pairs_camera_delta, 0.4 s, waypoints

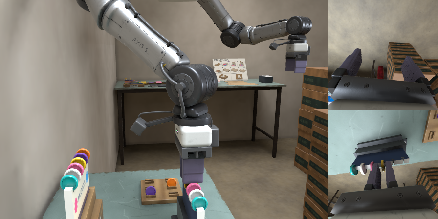R 52 124 544, 1 98 21, -10 -20 97, 14. L 538 -165 1163, 1 98 21, 9 -21 97, 94. Base. Camera 387, -1 -98 -21

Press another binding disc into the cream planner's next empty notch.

R: position x=-19 y=-43 z=+28 rotation rx=+0.3 ry=-0.5 rz=+0.3 grip=+5 | L: position x=+0 y=+0 z=+0 | base forward=+0 left=+0 turn_left=+0.0
